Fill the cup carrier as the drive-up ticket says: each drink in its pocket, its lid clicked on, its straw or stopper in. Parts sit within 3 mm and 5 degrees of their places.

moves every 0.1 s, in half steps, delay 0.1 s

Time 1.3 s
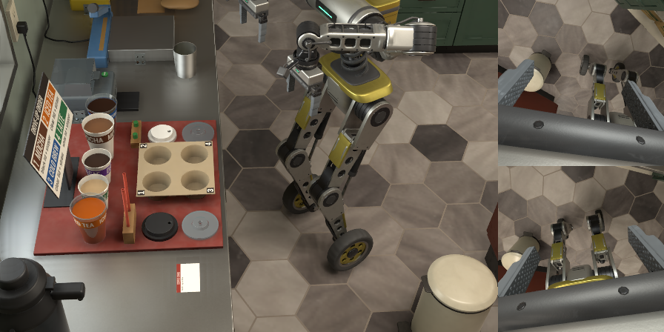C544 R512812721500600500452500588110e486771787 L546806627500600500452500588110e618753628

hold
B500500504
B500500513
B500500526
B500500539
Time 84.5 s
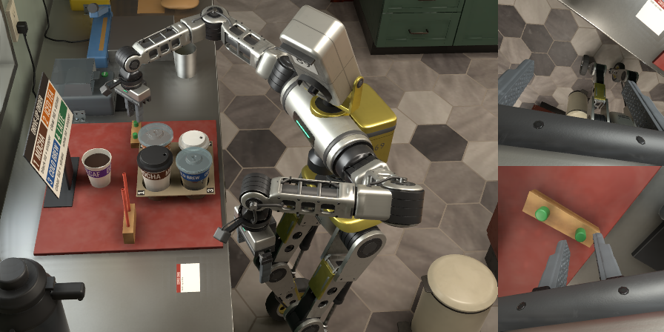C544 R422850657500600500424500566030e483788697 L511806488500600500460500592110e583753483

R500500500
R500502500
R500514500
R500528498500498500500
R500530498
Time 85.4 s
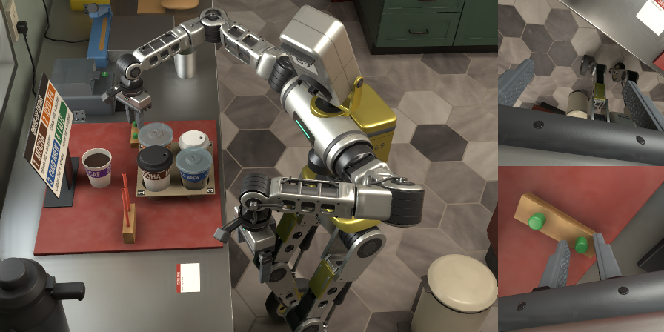C544 R422857657500600500424500565030e482790696 L511806488500600500460500592110e583753483

R500500500500500500478
hold
hold
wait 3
R500486500
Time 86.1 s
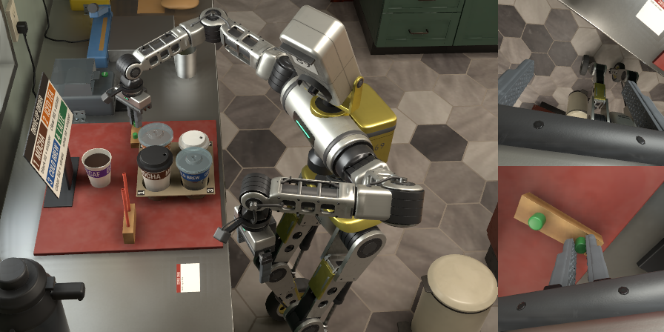C544 R422857657500600500424500565014e482790696 L511806488500600500460500592110e583753483

R500468500
R505442495
R514422489
R530418478e512478508
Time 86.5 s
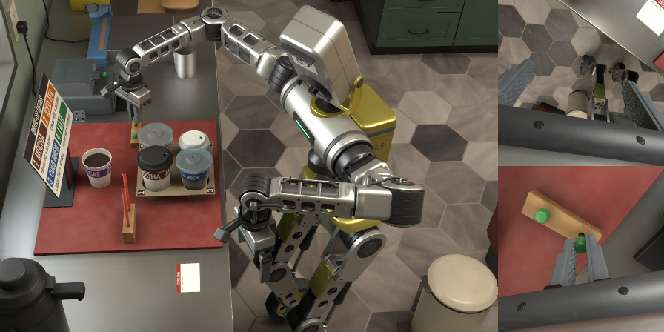C544 R423847656500600500424500565014e483788697 L511806488500600500460500592110e583753483

R549428466e514478510
R563442458
R572454452
R577464447
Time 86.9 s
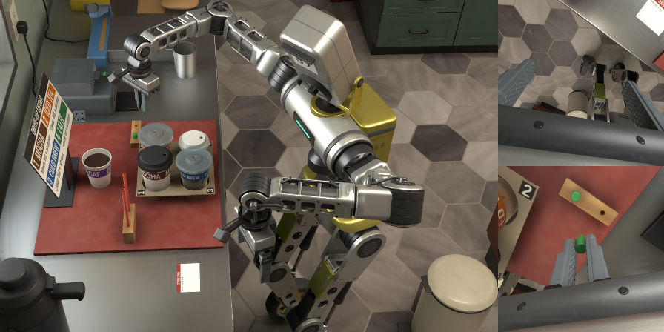C544 R434833649500600500424500565014e486785699 L511806488500600500460500592110e583753483

R579472444
R581480444
R581484442
R583488442e491478485
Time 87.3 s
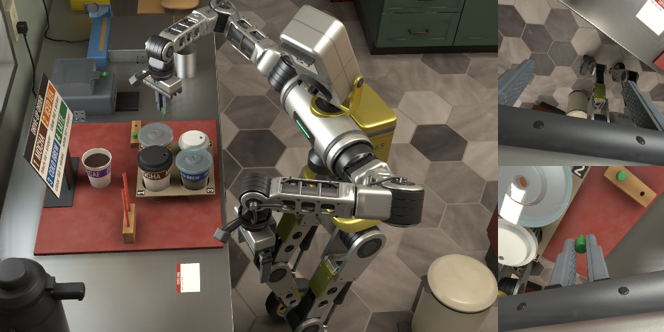C544 R452827637500600500424499565014e486783699 L511806488500600500460500592110e583753483

R583492442e488474482
R579496444e485474476
R574502449
R554510461
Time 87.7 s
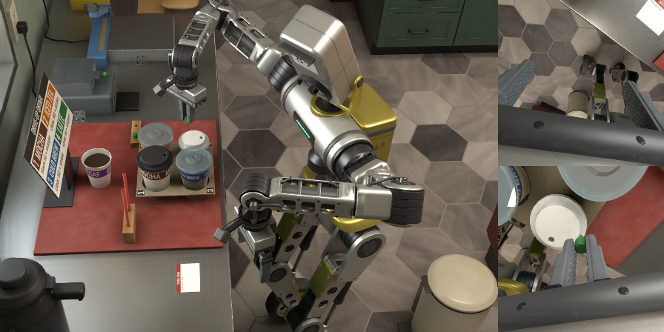C544 R469825625499600501424499565014e483777694 L511806488500600500460500592110e583753483

R530514478
R512512490
hold
hold
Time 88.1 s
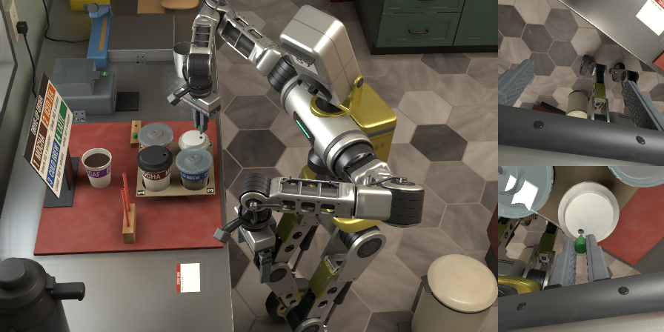C544 R475827621500600500424500565014e482777692 L511806488500600500460500592110e583753483

hold
R500510500
R498520500
R498526500
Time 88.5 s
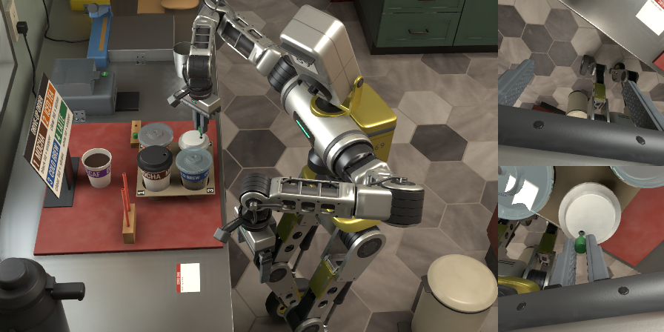C544 R475830621500600500424500565014e481777692 L511806488500600500460500592110e583753483

R500528500
R500526500
R500520500
hold
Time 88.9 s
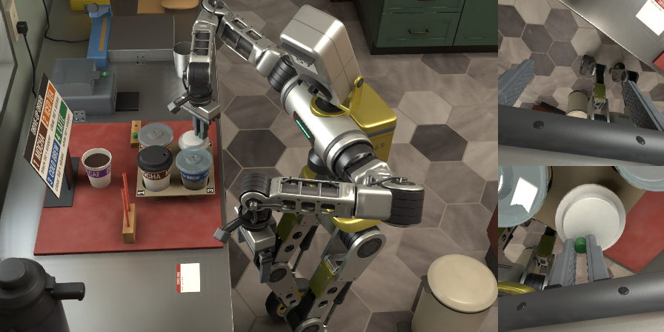C544 R475835621500600500424500565014e481779693 L511806488500600500460500592110e583753483

R500502500
R498500500
hold
hold
